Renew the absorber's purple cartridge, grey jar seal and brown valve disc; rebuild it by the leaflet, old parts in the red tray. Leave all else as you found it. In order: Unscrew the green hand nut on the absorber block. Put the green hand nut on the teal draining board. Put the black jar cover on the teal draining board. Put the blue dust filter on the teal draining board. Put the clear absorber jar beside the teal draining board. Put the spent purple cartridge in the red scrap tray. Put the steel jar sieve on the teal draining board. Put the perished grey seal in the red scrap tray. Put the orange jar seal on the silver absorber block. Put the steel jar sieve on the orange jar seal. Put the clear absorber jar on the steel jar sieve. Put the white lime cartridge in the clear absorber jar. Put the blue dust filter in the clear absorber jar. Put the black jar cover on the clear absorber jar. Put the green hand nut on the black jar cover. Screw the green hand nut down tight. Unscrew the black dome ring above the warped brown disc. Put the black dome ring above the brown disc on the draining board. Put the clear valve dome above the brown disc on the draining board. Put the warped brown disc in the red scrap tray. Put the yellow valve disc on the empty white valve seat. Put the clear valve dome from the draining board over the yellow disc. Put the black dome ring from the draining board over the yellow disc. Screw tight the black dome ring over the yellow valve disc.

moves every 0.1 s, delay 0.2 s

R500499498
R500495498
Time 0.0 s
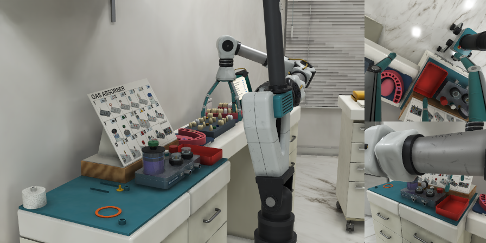C514 R545619748500600500453500412175t500404700i583548700m417548700e626578761

R500484499501500502500e503494499
R500473499502500503500e504485498
R501468498501500502500e504478498
R501475497500500499500e503478499
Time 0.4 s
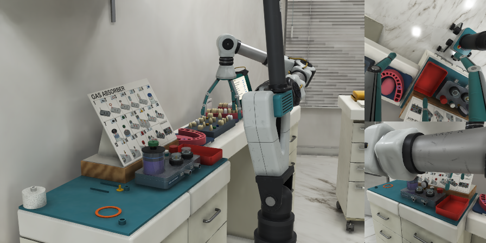C514 R545616748499600500453500412175t500404700i583548700m417548700e626578761

R500484498e502483499
R500489499e503487499
R501486499e503488499
R501485498500500500500e503488500
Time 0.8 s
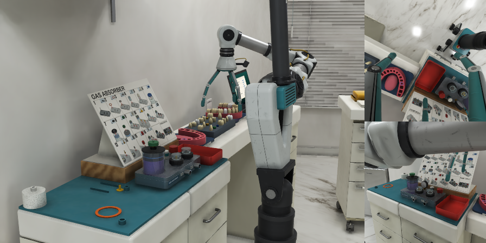C514 R545608748499600501453500412175t500404700i583548700m417548700e627569760

R500484498e502487500
R499486499e502487500
R499491499500500500500e503491500
Re503498500
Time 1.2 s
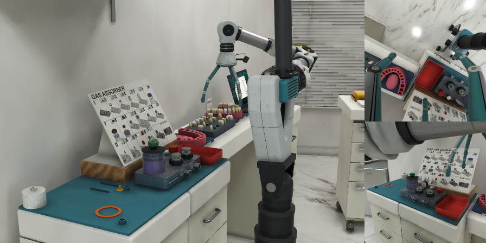C514 R545603748499600500453500412175t500404700i583548700m417548700e627563760

Re501503500
hold
R501498498500500500500
R501498498e503503500
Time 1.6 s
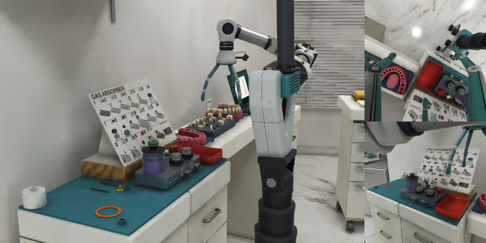C514 R545602748500600500453500412175t500404700i583548700m417548700e627560760

hold
hold
R500497498t500503500i497499500m503499500
R500496498t500509500i492496500m508496500
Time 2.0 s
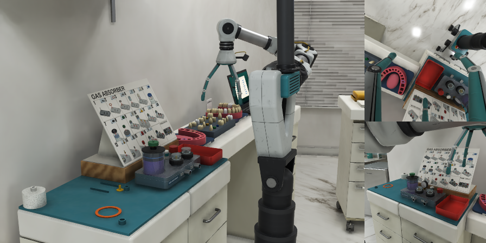C514 R545601748500600500453500412175t500404700i583548700m417548700e627561760

Rt500512500i490494500m510494500
Rt500511500i491494500m509494500
Rt500511500i491494500m509494500
Rt500511500i491495500m509495500
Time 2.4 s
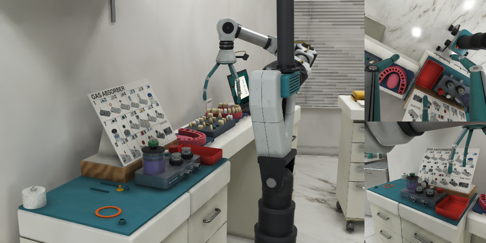C514 R545601748500600500453500412157t500415700i574543700m426543700e627560760

Rt500511500i490495500m509495500
Rt500511500i490495500m510495500
Rt500511500i490494500m510495500
R501498498t500511500i491494500m510494500
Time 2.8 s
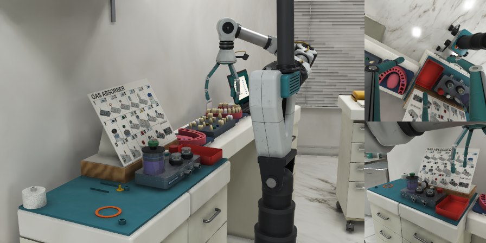C514 R545601748500600500453500412130t500429700i562536700m438536700e627560760

R501497497t500511500i490494500m510494500
Rt500511500i490494500m510494500
Rt500511500i490494500m510494500
Rt500512500i490494500m510494500
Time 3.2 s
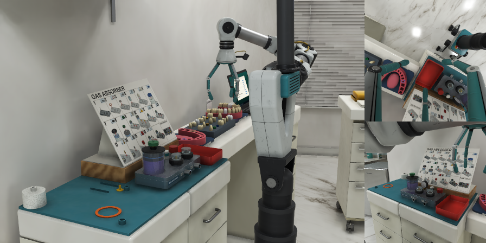C514 R545600748500600500453500412100t500444700i549528700m451529700e627560760

Rt500512500i490494500m510494500
Rt500512500i489494500m510494500
Rt500512500i489494500m511494500
Rt500506500i495497500m505497500
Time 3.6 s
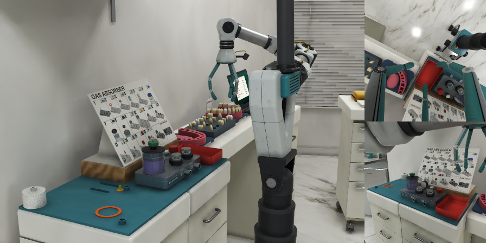C514 R545600748500600500453500412070t500460700i536521700m463521700e627560760

Rt500504500i495497500m505497500
Rt500505499i495497499m505497499
Rt500501500i498499500m502499500 B500502501
Rm501500500 B500508503
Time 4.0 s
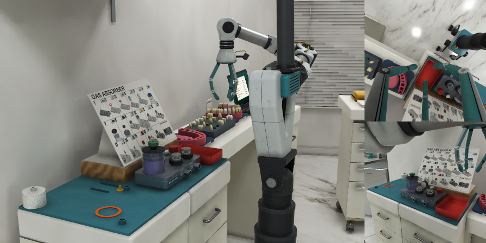C514 R545600748500600500453500412051t500469700i528516700m472516700e627560760

Rt500498500 B500517506
B500527510
B499536514
B499544517
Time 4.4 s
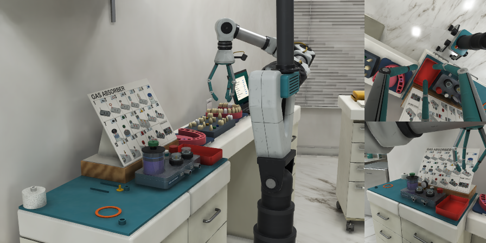C514 R542601744499600500454499411048t500469700i526515700m474516700e623560758

B499551520
B498556522
B498560524
B498564525
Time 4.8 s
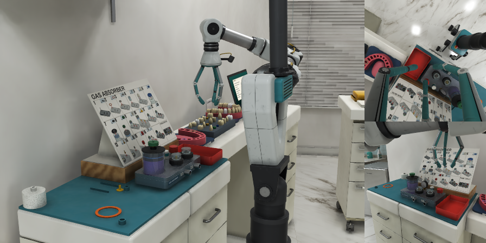C514 R526600722500600500460500409048t500469699i526515700m474516700e607559743

B498567526
B498568527
B498568527
B498567526
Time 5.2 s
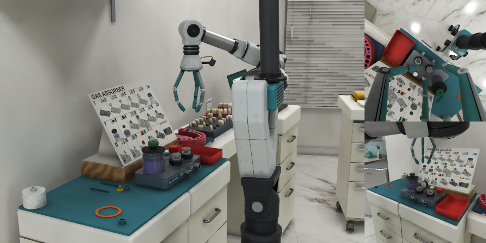C514 R506600692500600500467500406048t500469699i526515700m474516700e587559720

B498563525
B498558523
B498553521
B499547518
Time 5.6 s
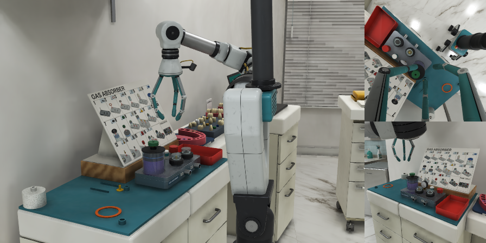C514 R488600660500600500474500403048t500469699i526515700m474516700e567560694

B499539515
B499531512
B500522509
B500512505
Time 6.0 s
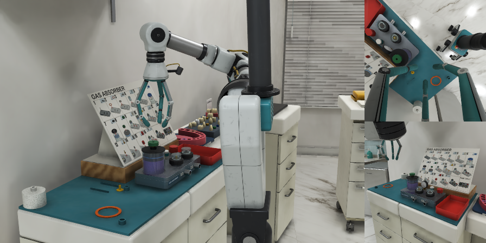C514 R478600638500600500479500402048t500469699i526515700m474516700e555561674

hold
hold
hold
hold
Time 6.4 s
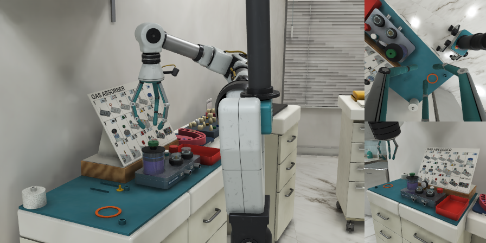C514 R476600633500600500481500402048t500469699i526515700m474516700e551561668

hold
R500498495
hold
R501499498500501500500
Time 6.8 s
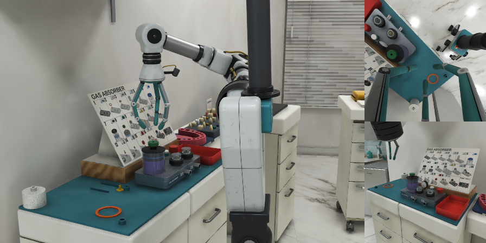C514 R476601634500600500481500402048t500469699i526515700m474516700e551560668

R501500499499501500500
R501501500499502500500
R500502500498503500500
R500503501498504500500
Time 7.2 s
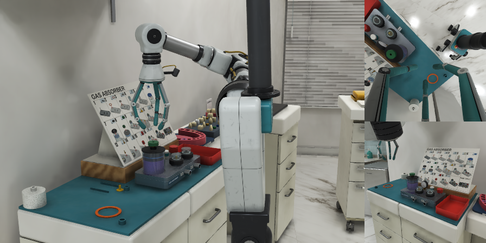C514 R476601633500600499480499402048t500469699i526515700m474516700e551560668

R500504501497505500500
R501504502497505500500
R501505502496506500500
R501505503496507500500
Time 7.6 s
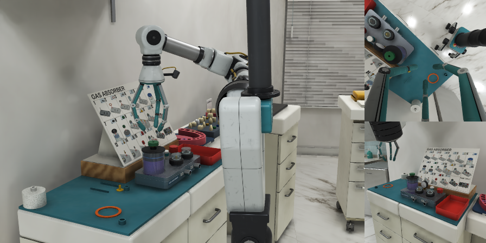C514 R476602634500600496475496403048t500469699i526515700m474516700e552561668

R501506504496508500500
R502507505496509500500
R503507507496510500500
R503507508496511499500e513507499
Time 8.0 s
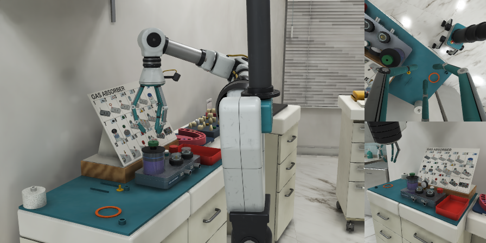C514 R476605635500600491466492406048t500469699i526515700m474516700e554563668

R503506509496511499500e512506499
R504506510497512499500
R504506511497513499500
R505505513498513499500
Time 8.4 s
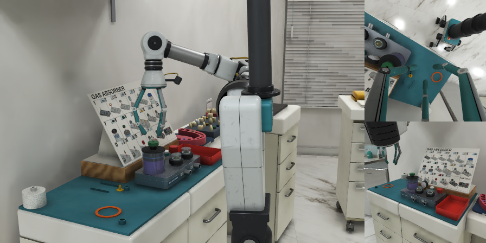C514 R477608638499599486454487412048t500469699i526515700m474516700e558566668

R505504514498513499500
R506503515499513499500
R506503516499514499500
R506502517500514498500
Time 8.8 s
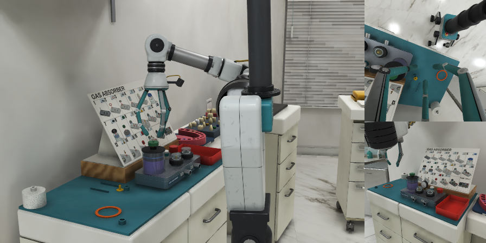C514 R478610643498599483440485421048t500469699i526515700m474516700e562568667

R506500517500514498500
R505499517501514498500
R505498517501513498500
R504497517502512498500
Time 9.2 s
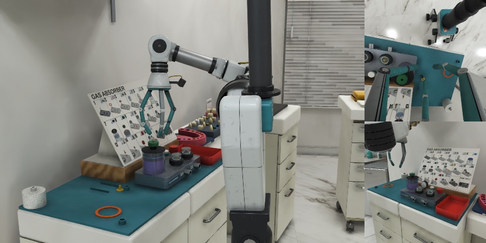C514 R480611650497598483427486433048t500469699i526515700m474516700e565570666

R503495516503512498500
R501494516503511498500
R500494515504511498500
R498494513504510498500
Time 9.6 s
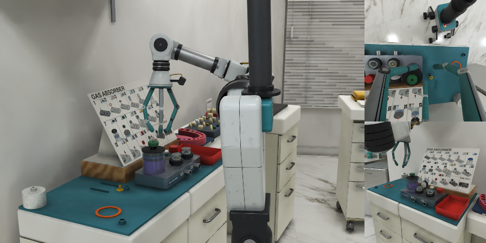C514 R481610657497599485417490446048t500469699i526515700m474516700e566570666

R497493512504509498500
R496493511504508499500
R495493510504507499500
R494493508504506499500
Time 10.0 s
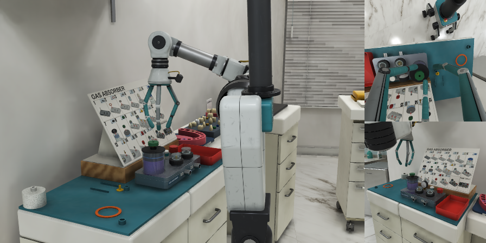C514 R480608663498599490411494456048t500469699i526515700m474516700e564569667

R493493506504506499500
R492494505503505499500
R492495504503504499500
R492495503503503499500e491495502
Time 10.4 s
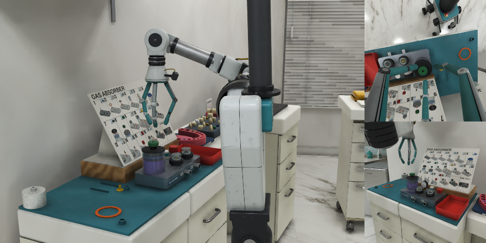C514 R477607666499600494407497463048t500469699i526515700m474516700e561567667

R492496502503503499500e491497502
R492496501502503500500e492496501
R493497500502503500500
R494497500
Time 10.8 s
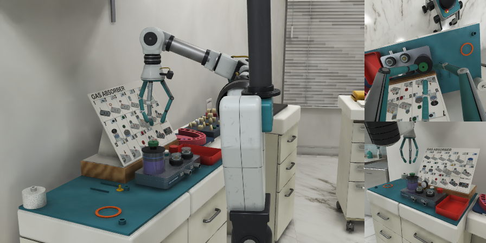C514 R474605668500600498406499467048t500469699i526515700m474516700e557565668

R495497499
R496498499501501500500
R498498499
hold
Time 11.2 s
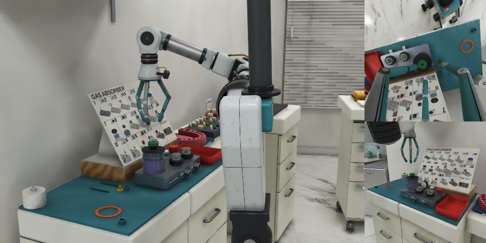C514 R471605668500600499405500469048t500469699i526515700m474516700e555563668

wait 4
R500498499
hold
hold
hold
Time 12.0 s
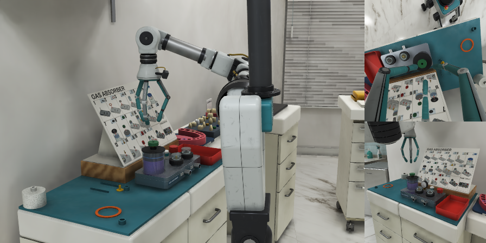C514 R471605669500600500405500470048t500469699i526515700m474516700e554563668

R503509501500502500500
R505520503500503500500
R506533504500505500500
R505540503500505500500
R503541501501505500500
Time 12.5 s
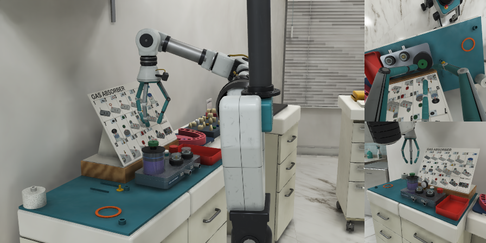C514 R471608669500600500404500471048t500469699i527515700m474516700e556564668

R502537500501505500500t500502500i497498500m502498500
R501528499t500505500i495497500m504497500
R501519498m504497500
R501510498t500500501i495497500m505497500
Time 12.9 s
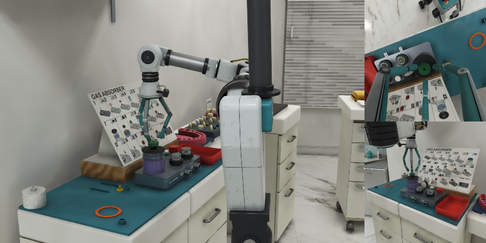C514 R472622671500600500403500477047t500470699i526515700m474515700e559567667

Rt500499500i495497500m505497500
Ri495497500m505497500
Rt500502500i498499500m501500500
Rt500516496i482490494m517490494
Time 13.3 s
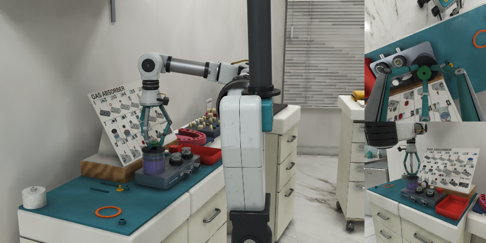C514 R472628671500600500402500479037t500472700i520511700m480511700e560568667

Rt500529490i466481484m533481484
Rt500538485i454474474m545474475
Rt500534487i457476477m542476477
Rm543475477
Rt500535486i455475475m545474475
R500498499500499500500
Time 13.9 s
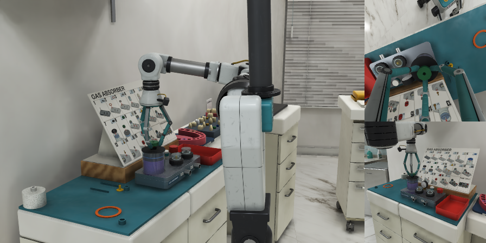C514 R473628671500600500402500479031t500476698i518510699m482511699e561568667

R500498499500493500500
R500498499500485500500t500534487i455476476m544474476
R499498500500478500500
R499498500500476500500i457474476m546477476
R499498501500475500500i460472477m549479476
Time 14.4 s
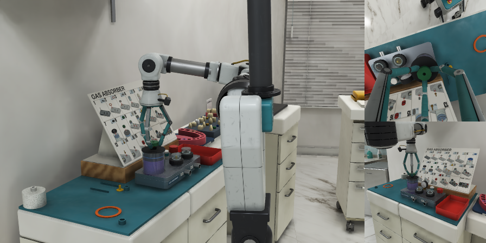C514 R473628670500600500405500469031t500476698i515512699m479509699e561568667

R498498502500475501500i463471478m551481476
R498498502500474501500
R498498501500475501500i463470477m551482475
R498498501501482500500
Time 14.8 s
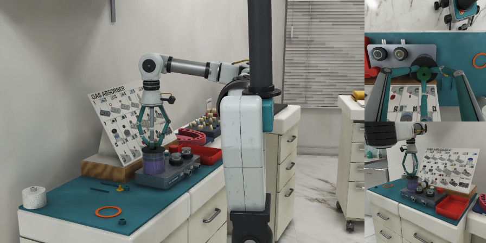C514 R473628670500600500418500442031t500476698i514512699m478509699e561568667

Ri457474476m548477475
Ri452479476m542473477
R500497498500499500500i449482475m537470478
Rt500530489i450484477m533471480
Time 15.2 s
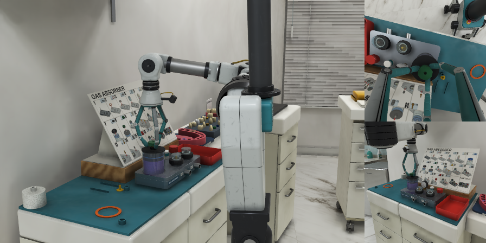C514 R472628671500600500431500428031t500477698i523506699m488515698e561567667

Rt500522493i459491484m524475487
R500497498500498501500t500525492i457490482m527474485
R500497498500480501500t500523493i459491484m526476486
R500498499500459501500t500521494i463491486m526479488
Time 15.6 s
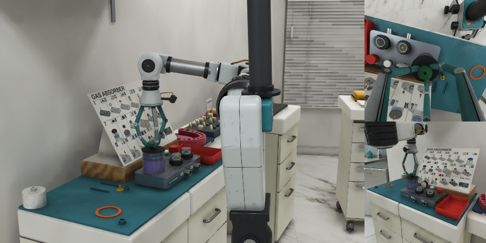C514 R473628671501600500431500427032t500476698i521508699m485513698e560567667

R499498499500444500500t500518495i469491489m524482490
R498498499500439500500t500516496i473491490m523485491
R498498499500437500500t500514496i475491491m522486491
R498498499500437501500t500513497i476492492m521487492
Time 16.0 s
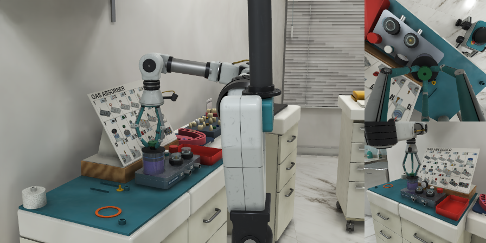C514 R473628671500600500474500403032t500476698i518512699m481511699e561567667

R498498499500437501500t500512497i477493492m520488492e500502500
R497498498500437501500m519488493
R497498498500436501500t500511497i478493492
R498498498500436501500t500510498i478492493
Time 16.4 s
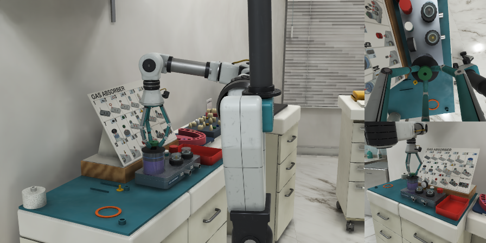C514 R473628671500600500549499413033t500476698i518513699m481512699e561567667

R498498497500436501500m518488493
R498498497500437501500t500509498i479492493
R498498497500437501500
R499498497500436501500
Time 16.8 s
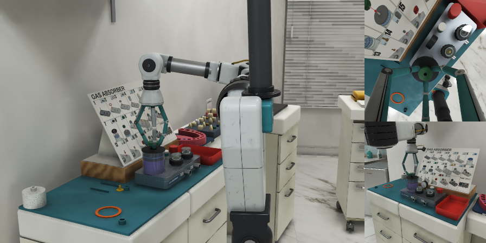C514 R473628671500600500596500473033t500477698i518514699m481513699e561567667

R499498497500436500500
R499498497500436500500t500507498i480489493m520489493
R499498497500437500500
R500498497500437501500
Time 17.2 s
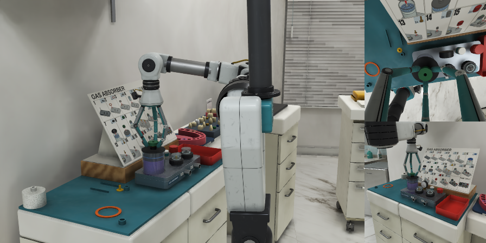C514 R473628671500600500587500549033t500478698i517515699m479513699e561567667

R500498497500437501500
R500498497499436500500m522491493
R500498498499436500500
R500498498500437500500
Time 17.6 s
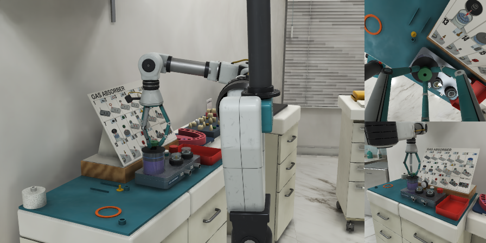C514 R472628671500600500528500596033t500477698i516514699m479513699e561567667

R501498498500437501500
R501498498500437501500t500507499i486492495m518494495
R500498499500437500500t500503499i495497498m507498498
R500498499500440500500t500500499i500501500m500501500
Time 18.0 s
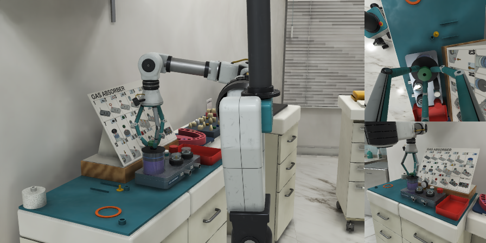C514 R472628671500600500452500587033t500476698i516513699m479512699e561567667

R500498499500457500500t500499500i501501500m499501500
R500498499500478500500i501502500m499502500
Rt500499500i502502500m498502500
R501499499500498500500t500499500i503502500m497502500
